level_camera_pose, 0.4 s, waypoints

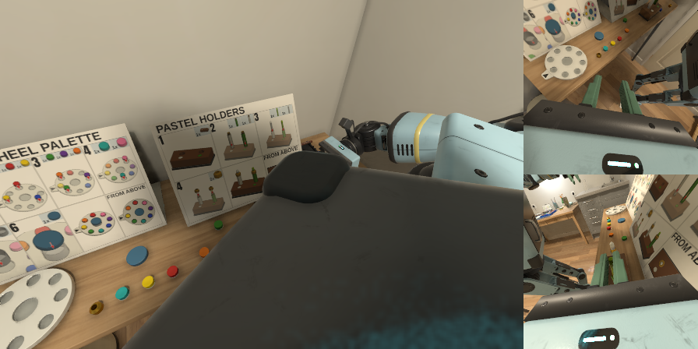R 133 402 399, -85 24 -46, -48 1 88, 10. L -448 298 -125, 39 63 67, 87 -2 -49, 34. Base. Head -54 46. Camera 547, 0 72 70, 100 0 0
R533600350415524454452501588010 L388575219539563567587498451034 B500500500 E500500

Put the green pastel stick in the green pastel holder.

R533603350415524454452501588000
